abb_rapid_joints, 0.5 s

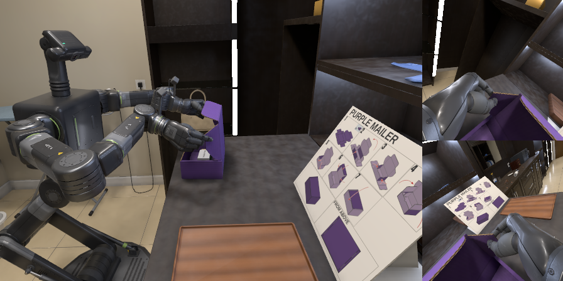R joints 91 39 -80 120 20 -99 159, 581 -138 163, 83 38 -42, 42 -91 0, 0, tips 15 42 123, 17 52 125, 6 45 62, -10 43 56, -22 42 51. L joints 91 36 -79 120 19 -102 159, 579 126 163, 83 -37 -42, -40 -92 1, 0, tips 14 -45 123, 17 -56 125, 7 -45 63, -10 -43 56, -22 -42 51. Torso joints 233. Base. Camera 664 -920 484, -9 92 -39, 100 8 -4
T_ROB_R: MoveAbsJ [91.4,38.6,-79.7,120.5,19.6,-99.0,159.1], vmax, fine, tool0;
T_ROB_R: g_MoveTo 0.0;
T_ROB_R: Set_thumb [14.5,41.5,122.8];
T_ROB_R: Set_index [16.7,52.4,125.4];
T_ROB_R: Set_middle [6.2,44.8,62.5];
T_ROB_R: Set_ring [-9.9,42.8,55.7];
T_ROB_R: Set_little [-22.0,41.7,50.6];
T_ROB_L: MoveAbsJ [90.6,35.9,-78.7,119.8,19.1,-101.9,159.0], vmax, fine, tool0;
T_ROB_L: g_MoveTo 0.0;
T_ROB_L: Set_thumb [14.5,-45.5,122.7];
T_ROB_L: Set_index [16.6,-56.4,125.3];
T_ROB_L: Set_middle [6.7,-44.7,63.0];
T_ROB_L: Set_ring [-10.0,-43.0,55.6];
T_ROB_L: Set_little [-21.9,-41.6,50.7];
Set_torso [233.0];
Set_base [0.0,0.0,0.0];

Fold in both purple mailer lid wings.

T_ROB_R: MoveAbsJ [91.1,32.2,-79.7,119.2,18.8,-104.4,160.2], vmax, fine, tool0;
T_ROB_R: Set_thumb [20.4,66.8,110.7];
T_ROB_R: Set_index [22.4,23.4,109.4];
T_ROB_R: Set_middle [6.2,44.8,62.3];
T_ROB_R: Set_ring [-10.0,42.2,56.0];
T_ROB_R: Set_little [-21.5,41.3,50.8];
T_ROB_L: MoveAbsJ [90.4,29.4,-79.0,118.2,17.8,-106.8,159.9], vmax, fine, tool0;
T_ROB_L: Set_thumb [20.4,-69.4,110.6];
T_ROB_L: Set_index [22.4,-27.6,110.3];
T_ROB_L: Set_middle [6.7,-44.7,62.9];
T_ROB_L: Set_ring [-10.1,-42.8,55.7];
T_ROB_L: Set_little [-21.3,-41.7,51.4];
Set_base [-0.1,0.0,0.0];
